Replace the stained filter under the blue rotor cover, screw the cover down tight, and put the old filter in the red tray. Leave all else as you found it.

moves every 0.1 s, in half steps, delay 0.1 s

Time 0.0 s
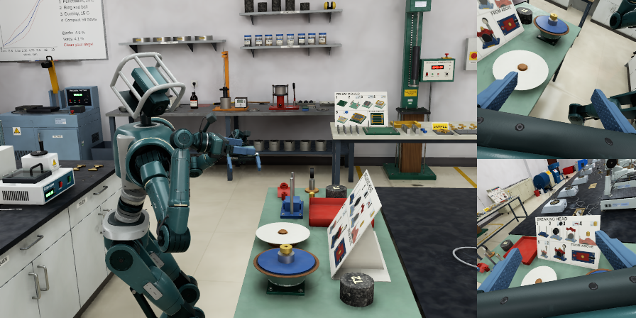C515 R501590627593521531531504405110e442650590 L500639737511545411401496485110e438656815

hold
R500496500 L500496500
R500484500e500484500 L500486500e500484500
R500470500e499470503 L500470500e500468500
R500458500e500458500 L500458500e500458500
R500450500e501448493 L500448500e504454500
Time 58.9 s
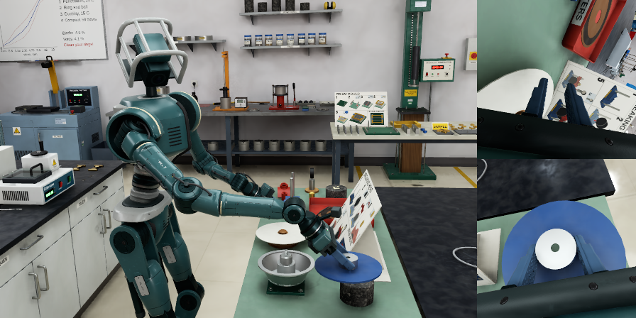C515 R569659556570571493489500401053e457611575 L538679717581559504558419510027e452642779

L402498452502532483500
L408498453502530483500
L418498459503528485500e470490516
L440498471502520490500
L463498481501512493500
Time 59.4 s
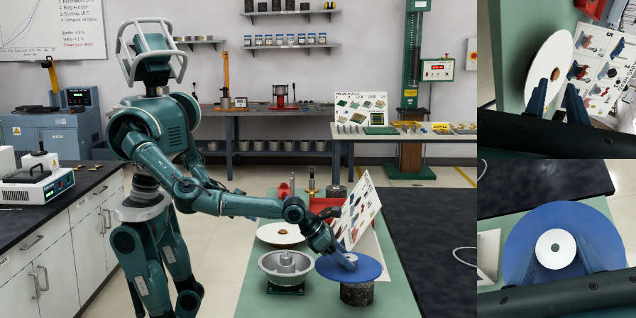C515 R569659556570571492489500401053e457611575 L510678703587545479544411491027e439640785

L481500490500506496500
hold
hold
hold
hold
L504522500
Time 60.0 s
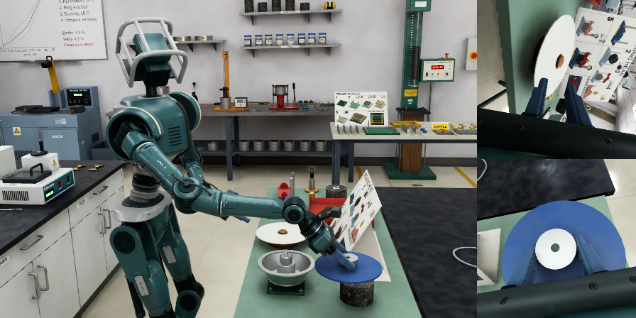C515 R569659556570571492489500401053e457611575 L505678700587542474540409488027e437640786

L509544500501502502500
L512552498
L514548497
L516534496
L521522496
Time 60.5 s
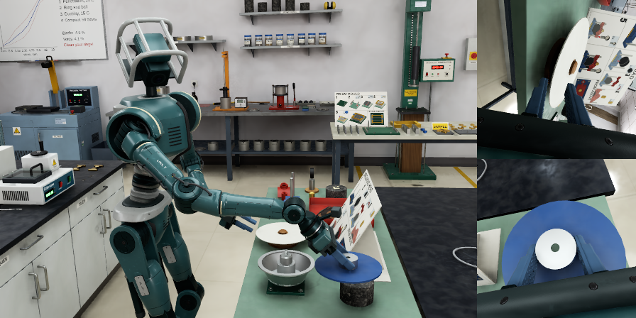C515 R569659556570571492489500401053e457611575 L508689700587543474541410488027e438642783

L522514495
L520510494
L512506496
hold
hold
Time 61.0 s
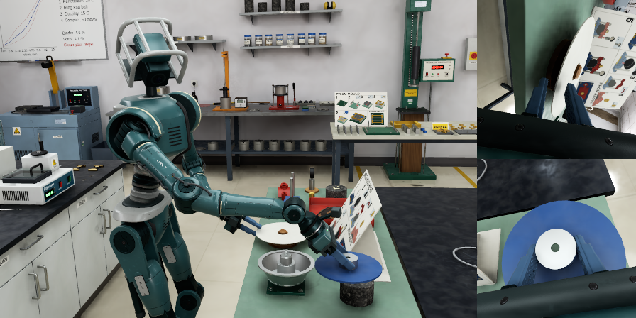C515 R569659556570571492489500401053e457611575 L513692699587543474541410488027e440644780

L498500501500500500473
hold
hold
hold
hold
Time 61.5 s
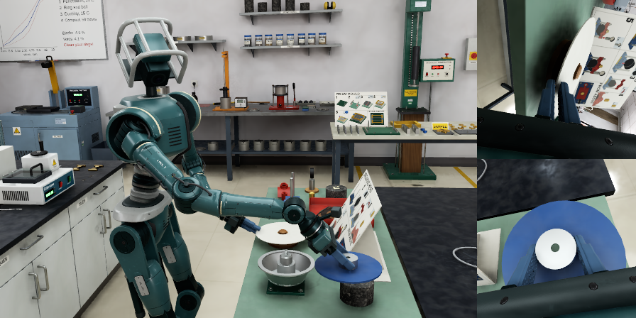C515 R569659556570571492489500401053e457611575 L513692699587543474541410488007e440644780

hold
hold
hold
L500486500502500499500
L502468499500500496500
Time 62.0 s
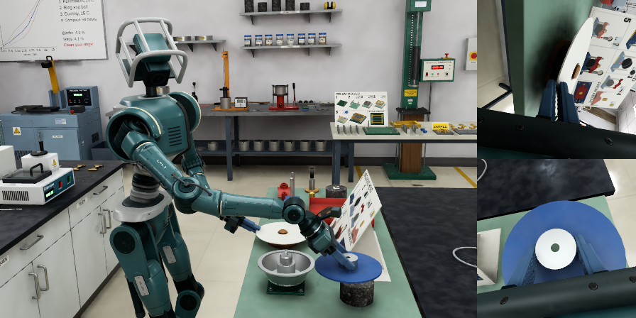C515 R569659556570571492489500401053e457611575 L513691699587541474539409488005e440644780

L505456497499500494500
L508452498498500492500
L508440498496500488500e508492511
L506428495496500484500
L507414474492506477500
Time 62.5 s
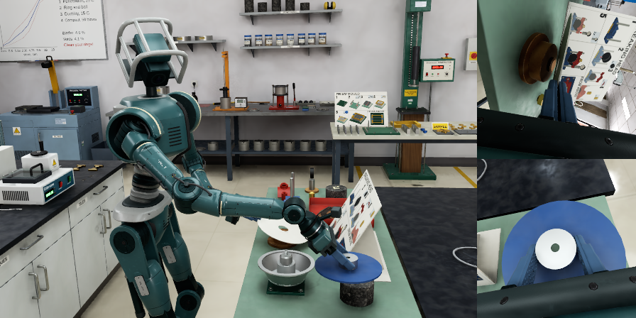C515 R569659556570571492489500401053e457611575 L514677698591532473530405491001e440642782

L505414450491512473500
L502444418492518480500
L501478394494522488500
L500496383494526492500e534530435
L499500381494528492500e538524435
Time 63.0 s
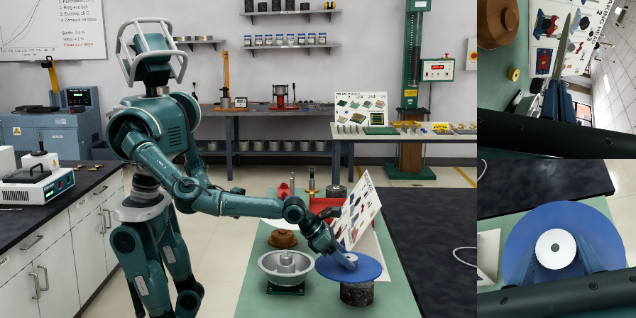C515 R569659556570571492489500401053e457611575 L515663678590514458513401495001e443646775

L499502381495528491500e536520431
L499502381496528493500e537518429
L497500382495528494500e538514426
L498502384495526496500e538508426
L497502386497526495500
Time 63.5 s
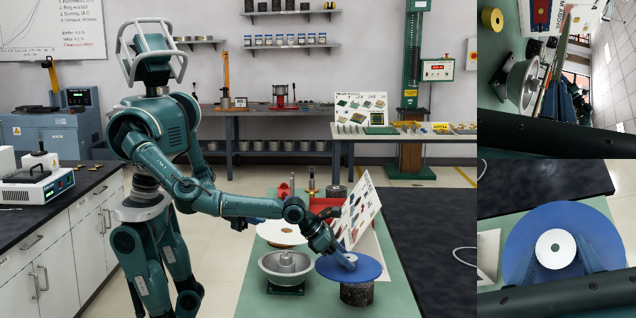C515 R569659556570571492489500401053e457612575 L515663646577506437505400497001e453652756

L496502398497524495500
L496502423497518495500
L498500449498512496500
L500500475
L498502492500504500500
